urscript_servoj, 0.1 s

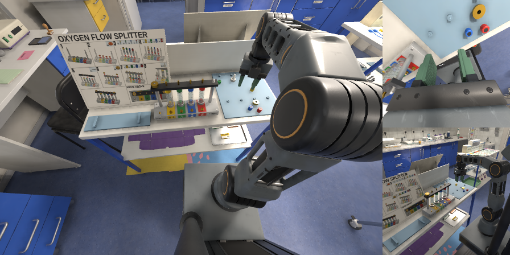R joints 11 1 100 0 79 9, 432 -69 142, 0 1 -100, -34 -94 -1, 42. Torso joints 302. Base. Camera 8 166 495, 52 -1 -86, -1 -100 0
servoj([0.1863, 0.0168, 1.7476, 0.0069, 1.3791, 0.1605])
rq_move(140)
set_torso([0.302])
set_base([0.000, 0.000, 0.0000])

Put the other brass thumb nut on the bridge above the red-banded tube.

servoj([0.2944, 0.0673, 1.7778, 0.0013, 1.2892, -0.1256])
set_base([0.000, 0.000, 0.0004])
